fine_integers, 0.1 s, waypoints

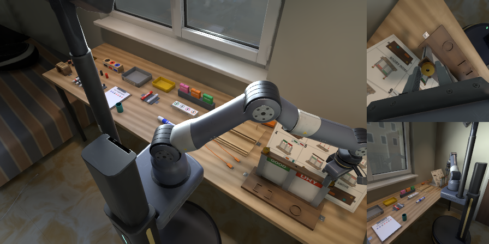R 357 -521 977, 0 0 -100, -90 43 0, 34. Base. Camera -342 -417 1792, 54 45 -71, 61 -79 -4
35695,-52121,97665,-16714,26557,25,3441,0,0,0

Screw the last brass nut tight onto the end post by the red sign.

35687,-52141,97686,-25103,18838,77,3441,55,5,0
